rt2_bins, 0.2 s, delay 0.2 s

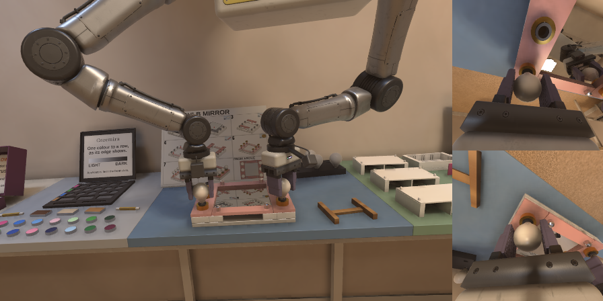R 23 34 85, 0 0 -100, -78 62 0, 44. L -13 247 84, 0 0 -100, 29 -96 0, 44. Base. Camera -656 9 361, 94 23 -24, 22 -97 -8

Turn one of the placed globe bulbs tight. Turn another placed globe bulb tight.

0 128 127 128 129 127 45 143 129 128 128 128 128 44 143 128 128 128
